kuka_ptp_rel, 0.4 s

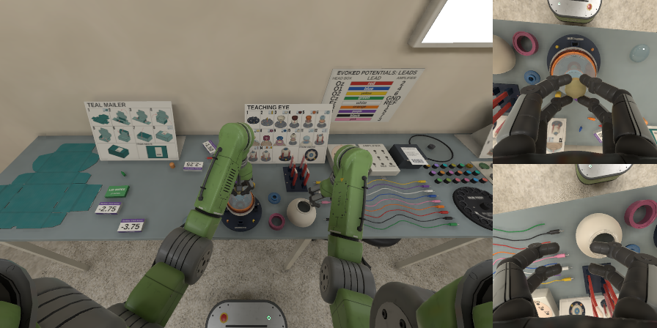R joints 14 -14 60 70 114 155 17, 468 -298 125, 1 0 -100, 12 99 0, 40, tips 18 -28 131, 18 28 131, -18 28 131, -18 -28 131. L joints -22 -1 66 53 105 164 41, 498 26 182, -1 1 -100, -5 100 1, 10, tips 19 14 145, 18 -12 145, -18 -10 144, -18 12 145. Torso joints 805. Base. Head 0 50. Camera 111 -2 788, 64 0 -77, 0 -100 0

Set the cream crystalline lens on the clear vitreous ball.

R: PTP_REL {A1 0.07, A2 0.08, A3 -0.07, A4 -0.03, A5 0.07, A6 -0.05, A7 -0.02}
R: GRIP(40.6)
L: PTP_REL {A1 -0.44, A2 1.20, A3 -3.71, A4 2.15, A5 1.33, A6 -1.45, A7 1.78}
L: GRIP(0.0)
